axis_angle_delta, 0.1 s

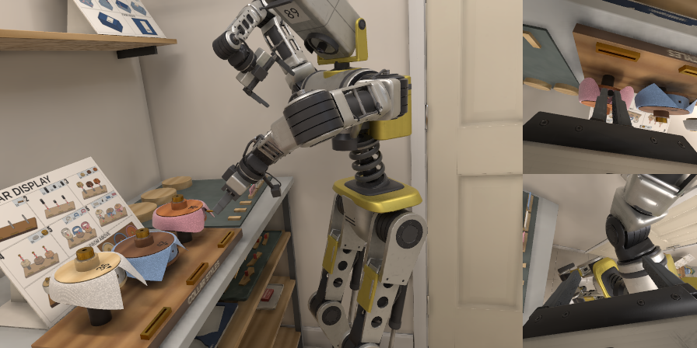R 175 -160 393, -72 -24 -64, -69 19 70, 110. L 430 36 122, 60 -38 -71, 54 84 0, 10. Base. Camera 573 1038 467, -25 -93 -26, -95 28 -11

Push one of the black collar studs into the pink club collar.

right position: 0.0 0.0 0.0
left position: 0.6 -0.3 -0.7; gripper: 0.0
base: 0.0 0.0 0.0
